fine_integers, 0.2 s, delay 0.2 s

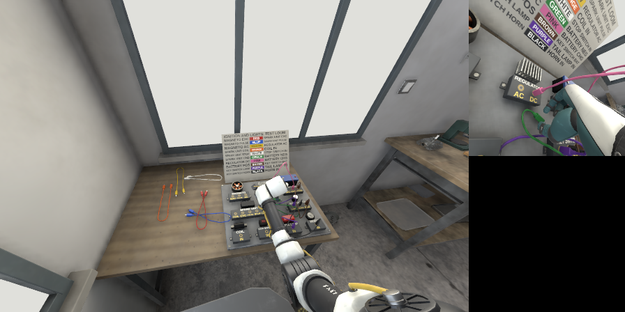R 511 -372 47, -12 -21 -97, 88 -48 0, 9, tips 15 30 124, 16 64 125, 6 43 74, -10 40 66, -21 39 59. Base. Camera 65 -9 740, 76 -20 -62, -25 -97 1
51095,-37193,4666,25811,15308,-3245,912,1506,2955,12409,1573,6404,12485,619,4330,7435,-971,4017,6645,-2097,3870,5932,0,0,0

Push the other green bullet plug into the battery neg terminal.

51124,-37359,3666,25791,15445,-3140,940,1517,2930,12413,1559,6428,12489,608,4314,7475,-974,4021,6664,-2066,3873,5931,-6,1,0
